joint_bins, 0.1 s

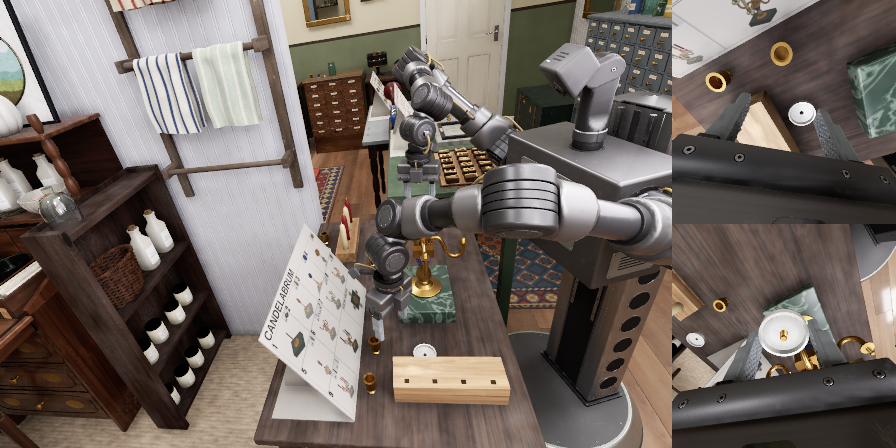R joints 140 31 -109 131 -66 37 134, 384 -190 261, 1 3 -100, -83 55 1, 55. L joints 118 5 -128 86 -56 29 -66, 580 100 122, 2 -1 -100, -83 -55 -1, 76. Torso joints 583. Base. Camera 728 692 780, -9 -85 -51, -97 19 -15

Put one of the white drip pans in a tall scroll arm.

128 128 128 128 128 128 128 158 128 128 128 128 128 128 128 177 128 128 128 128
